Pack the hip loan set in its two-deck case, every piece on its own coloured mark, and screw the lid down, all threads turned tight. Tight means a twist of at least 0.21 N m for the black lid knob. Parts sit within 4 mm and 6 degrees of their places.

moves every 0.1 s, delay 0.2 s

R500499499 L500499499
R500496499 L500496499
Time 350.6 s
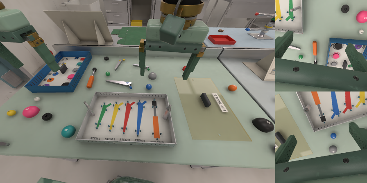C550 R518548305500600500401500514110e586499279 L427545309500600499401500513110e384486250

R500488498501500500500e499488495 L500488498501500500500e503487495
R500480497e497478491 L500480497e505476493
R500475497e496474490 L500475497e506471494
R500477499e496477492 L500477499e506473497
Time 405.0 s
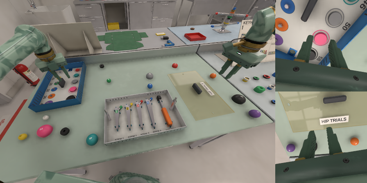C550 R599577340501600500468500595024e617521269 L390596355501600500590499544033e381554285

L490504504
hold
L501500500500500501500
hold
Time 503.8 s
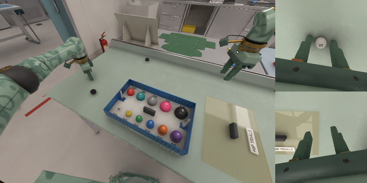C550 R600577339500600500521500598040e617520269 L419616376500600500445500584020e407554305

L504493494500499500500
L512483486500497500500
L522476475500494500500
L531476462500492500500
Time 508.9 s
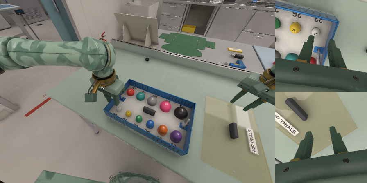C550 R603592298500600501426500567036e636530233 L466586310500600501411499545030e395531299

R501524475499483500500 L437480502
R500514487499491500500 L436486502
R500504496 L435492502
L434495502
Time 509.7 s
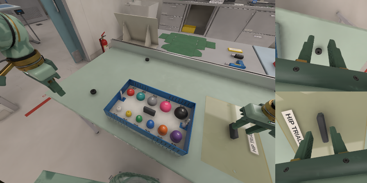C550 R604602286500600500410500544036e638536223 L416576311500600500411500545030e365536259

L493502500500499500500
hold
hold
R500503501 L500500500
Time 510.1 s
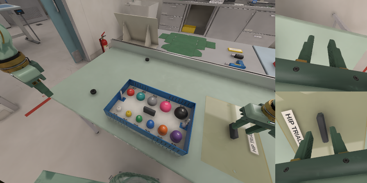C550 R604602286500600500410500544036e638536223 L409578312501600500411500545030e364537256

R499508503500501500500
R499513503
R500516503
R500516501
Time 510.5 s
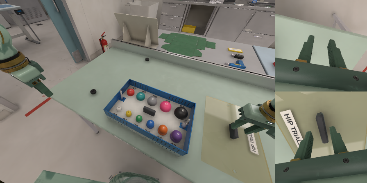C550 R604605287500600500411500545036e637536225 L409578312500600500411500545030e364537256

R500514500e500506501
R500510500501500500500
R500506499
hold
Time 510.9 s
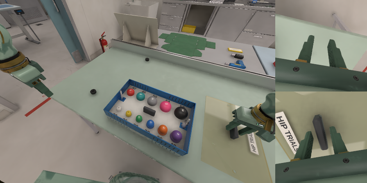C550 R603611288500600500411500545036e637537226 L409578312500600500411500545030e364537256

R500500500
hold
hold
hold
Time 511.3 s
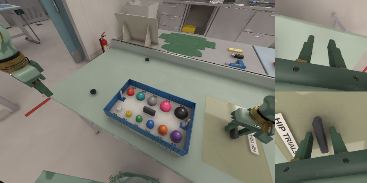C550 R603612288500600500411500545036e637537226 L409578312500600500411500545030e364537256

hold
R500500499500500500464
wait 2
R500499500
R499491500
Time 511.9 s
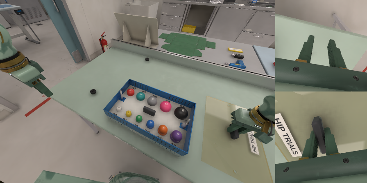C550 R603612288500600500411500545015e637537226 L409578312500600500411500545030e364537256

R497478501
R490464503
R480456504
R474453506500503500500
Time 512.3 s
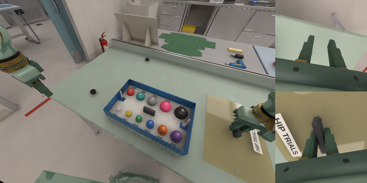C550 R601602288500600500411500545016e637536226 L409578311500600500411500545030e364537256

R474454506500507500500
R475460506501512501500
R475468506501517501500
R473479506500520500500
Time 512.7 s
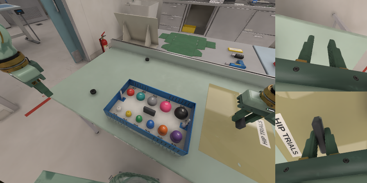C550 R590584291500600500418499558016e636530233 L409578312500600500411500545030e364537256

R471489506500522500500
R470496506500523500500e491490526
R471498507500524500500e489491526
R471498507500524500500
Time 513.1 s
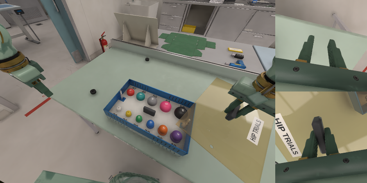C550 R577581293500600500444500583016e632525244 L409578312500600500411500545030e364537256

R470498507501523500500
R470498506501523500500
R471498506500523501500
R471498507500523501500
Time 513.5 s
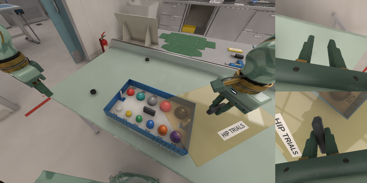C550 R566580296501600500473500596016e627523256 L409578312500600500411500545030e364537256

R470498507501524500500
R470498507501524500500
R470498506500523500500
R471498506500523500500
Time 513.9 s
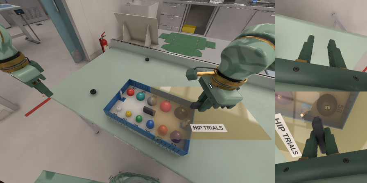C550 R553580298501600500510500600016e619523267 L409578312500600500411500545030e364537256

R471498507501524500500
R466498508501519501500
R458498509500510501500
R452498511500503500500
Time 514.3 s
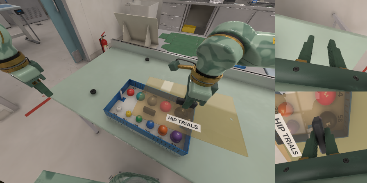C550 R538580302500600500545500590016e608524278 L409578312500600500411500545030e364537256

R449497512
R453498510
R463501508
R476501505
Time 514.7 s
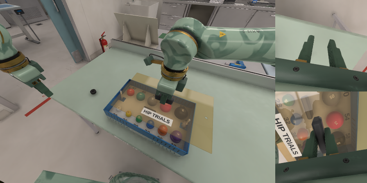C550 R519580306501600499546500589016e590524289 L409578312500600500411500545030e364537256

R490500502
hold
hold
hold
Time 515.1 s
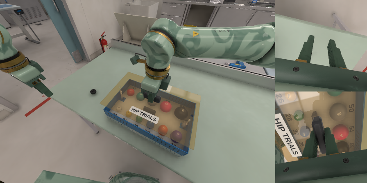C550 R513581307500600500546500589016e584524292 L409578312500600500411500545030e364537256

hold
R500505498
R500512497501501501500
R500511497
R500505498
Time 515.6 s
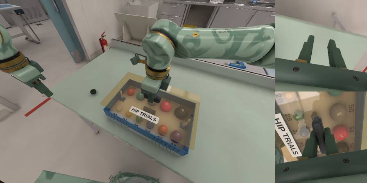C550 R513584307500600500546500589016e584526292 L409578312500600500411500545030e364537256

R500503499
R500504499
R500505500
R500506499
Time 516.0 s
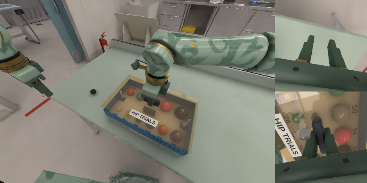C550 R513586306499600501546500589016e585528292 L409578312500600500411500545030e364537256

R500506499
R500506499
R500505499
R500503499
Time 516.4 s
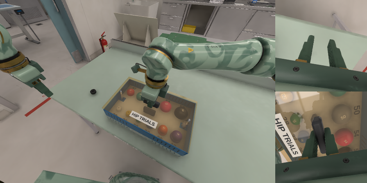C550 R513590306499600501546500589016e585530292 L409578312500600500411500545030e364537256

R500501500
hold
hold
R500498500500500500500
